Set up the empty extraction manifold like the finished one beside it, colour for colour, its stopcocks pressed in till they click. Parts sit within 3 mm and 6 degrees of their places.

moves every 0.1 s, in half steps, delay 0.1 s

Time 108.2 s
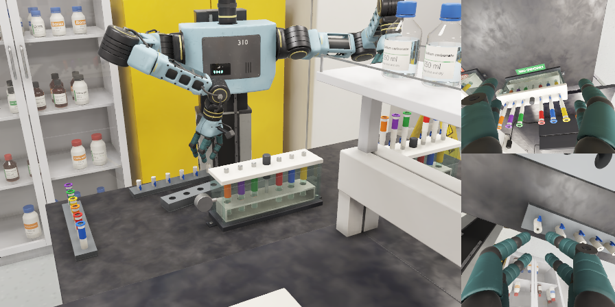C522 R478635581477596513438496422020t518482631i519518631m481518631r481482631e425545563 L625579594505597474598500519112t519566631i519434631m481434631r481566631e622567672

R497528503
hold
hold
hold
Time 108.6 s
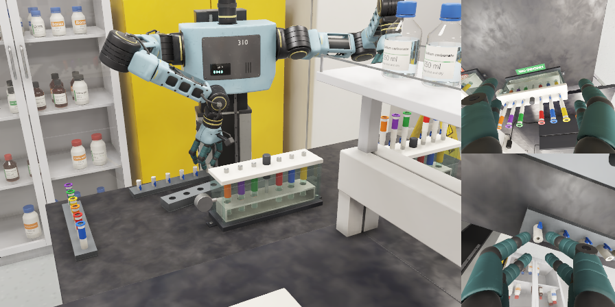C522 R478640581478597513438496422020t518482631i519518631m481518631r481482631e425548562 L625579594505597474598500519112t519566631i519434631m481434631r481566631e622567672

R499500501
hold
Rt500505500i500495500m500496500r500504500
hold
Rt500505500i500495500m500496500r500504500
Rt500504500i500496500m500496500r500504500
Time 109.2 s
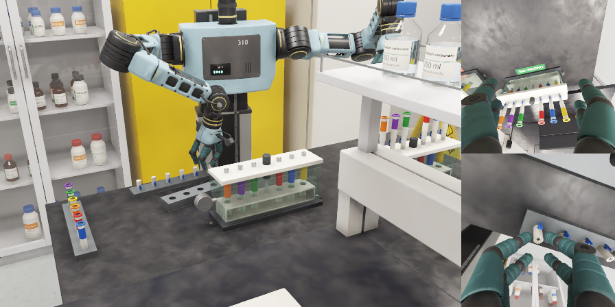C522 R478640581478597513438496422014t518485631i519515631m481516631r481484631e425549562 L625579594505597474598500519112t519566631i519434631m481434631r481566631e622567672

Rt500501500i500499500m500499500r500501500
Rt500511495i500482492m500484493r500516493
Rt500521488i500467480m500470482r500530482
Rt500525485i500462473m500466476r500534476
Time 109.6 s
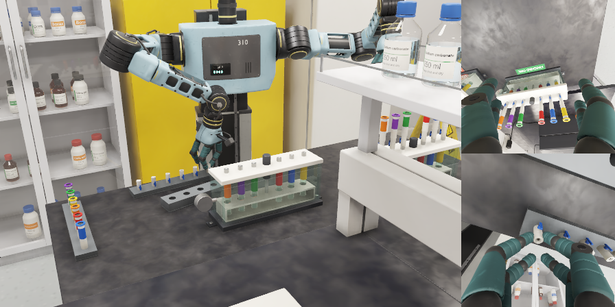C522 R478640581478597513438496422007t518488630i519512631m481508628r481493629e425548562 L625579594505597474598500519112t519566631i519434631m481434631r481566631e622567672

R499490501t500523487i500465476m500474482r500526482
R499472501i500463474m500473481r500527481
R501452499500492500500t500524487i500462473m500472480r500528480
R506436492500480500500i500462472r500528479
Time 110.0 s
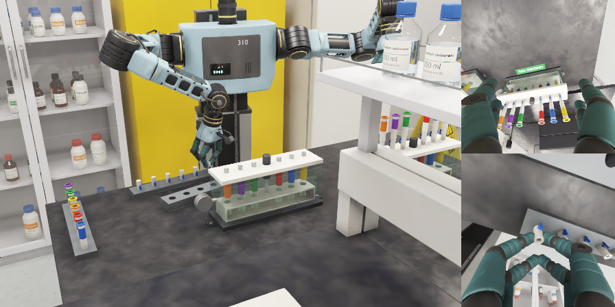C522 R478638581478597513438496422006t518490629i519512631m481505627r481495627e425548562 L625579594505597474598500519112t519566631i519434631m481434631r481566631e622567672

R519430483500464500500e514458506
R534434469499446501500
R547446460499432501500t500523487i500462473m500473481r500527480
R555458453500424500500
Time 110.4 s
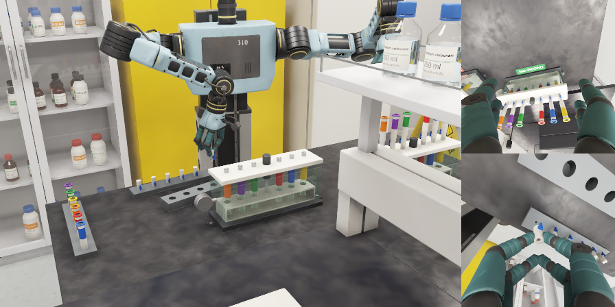C522 R482627578476597507456496410006t518490630i519512631m481505627r481495627e426542563 L625579594505597474598500519112t519566631i519434631m481434631r481566631e622567672

R558466451500422500500
R558470451500422500500
R559472452500420500500
R559474452500420500500e545490500
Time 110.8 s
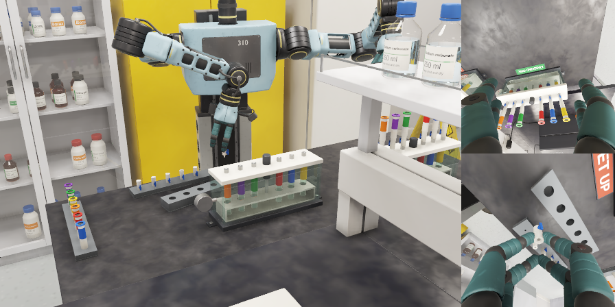C522 R492621569474597497498496400006t518490629i519512631m481505627r481495627e434540562 L625579594505597474598500519112t519566631i519434631m481434631r481566631e622567672

R558476453500420500500
R558476453499420499500
R559476455499420499500
R559476455499420499500
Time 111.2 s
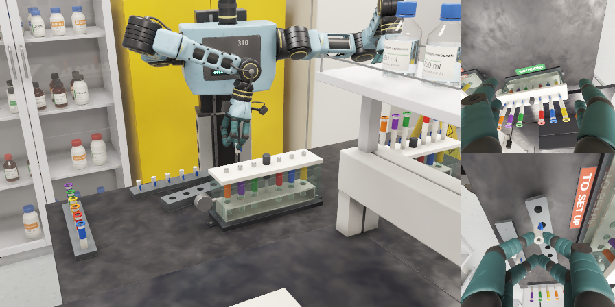C522 R502618561478597486542497410006t518490629i519512631m481505627r481495627e441538562 L625579594505597474598500519112t519566631i519434631m481434631r481566631e622567672

R560476456499420499500
R559476458499420499500e524494503
R560476459499420499500
R560476459500420500500
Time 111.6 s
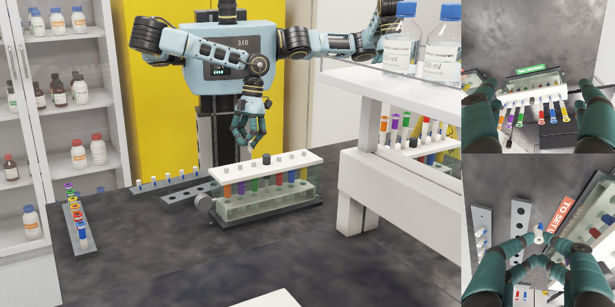C522 R512614554487597478578496437006t518490629i519512631m481505627r481495627e445539562 L625579594505597474598500519112t519566631i519434631m481434631r481566631e622567672

R563476459500422500500
R563476459499422499500
R564476461499420499500
R566476462499420499500t500522488i500463473r500527481
